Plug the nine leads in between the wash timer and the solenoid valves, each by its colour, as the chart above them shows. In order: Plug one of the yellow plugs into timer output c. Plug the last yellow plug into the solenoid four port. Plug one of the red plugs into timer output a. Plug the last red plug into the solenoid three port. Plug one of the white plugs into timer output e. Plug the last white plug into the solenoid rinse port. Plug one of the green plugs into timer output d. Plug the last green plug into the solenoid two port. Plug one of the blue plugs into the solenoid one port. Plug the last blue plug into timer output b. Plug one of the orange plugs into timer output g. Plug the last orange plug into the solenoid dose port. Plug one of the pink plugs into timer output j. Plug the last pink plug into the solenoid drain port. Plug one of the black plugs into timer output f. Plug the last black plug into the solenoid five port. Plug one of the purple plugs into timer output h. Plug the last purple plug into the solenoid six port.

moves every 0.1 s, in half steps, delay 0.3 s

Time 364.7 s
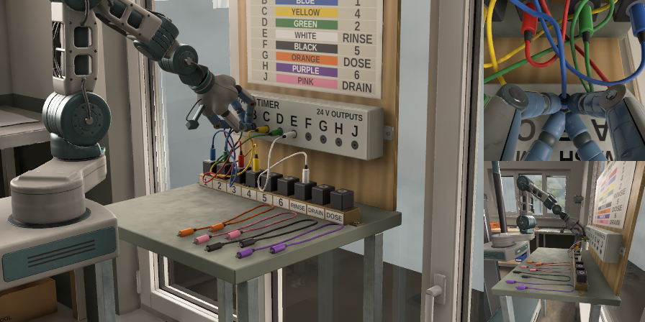C514 R500591734556565552486446583008t500482656i517500656m500510654r492500654e417508664

R510498507
R509498508
R510500509
hold
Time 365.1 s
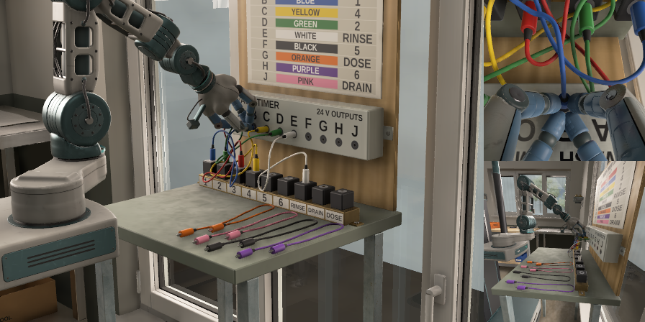C514 R501591734556565552486446583008t500483656i517500656m500510654r492500654e418508665

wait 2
R504500504t500513493i479500488m500485490r514500490
R501500501500500500500t500505497i490500495m500497497r502500497
R501500499t500495500i504500500m500511502r487500502
R500500497t500492501i509500501m500516503r483500504
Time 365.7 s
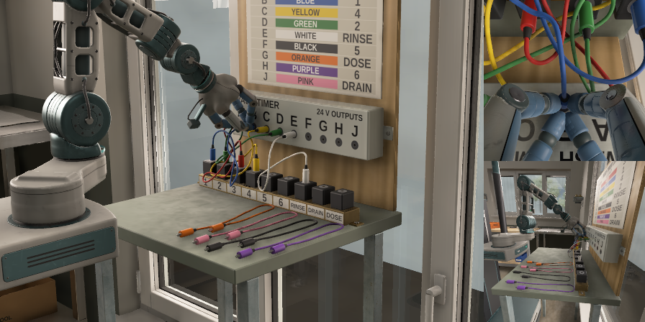C514 R501591734555565551486446583008t500482656i517500656m500510654r492500654e418508665

R492502490501500499500t500492501i509500501m500514503
R485506484t500494501i508500501
R485512484501500499500t500498501i506500501
R488514489501500499500
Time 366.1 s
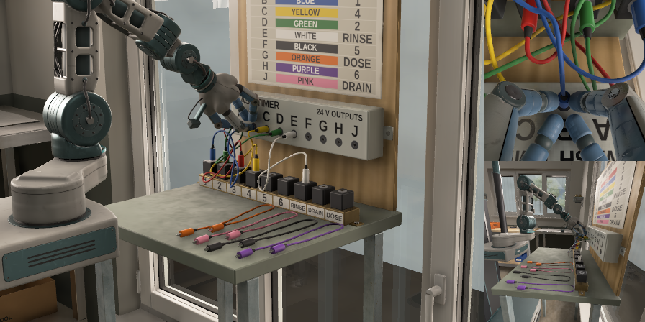C514 R501591734555565551486447583021t500478656i521500656m500518655r482500655e417508665

R494510495t500501500r499500500
hold
hold
R500502500i502500501
